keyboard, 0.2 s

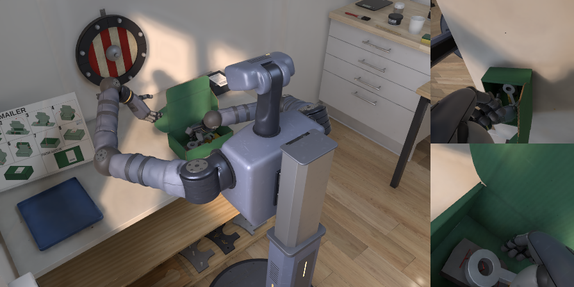R -113 1126 1368, -2 100 2, -54 -3 84, 90, tips 14 -6 124, 21 99 125, 4 99 126, -13 100 122, -28 100 105. L -281 894 1332, 54 32 77, -25 -81 52, 60, tips 15 -9 125, 21 -84 125, 4 -84 125, -13 -85 121, -27 -87 109. Base. Camera 1143, -2 64 77, 100 3 0

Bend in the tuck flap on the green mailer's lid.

R> x2 L> d22 r3 w20 k2 q3 l2
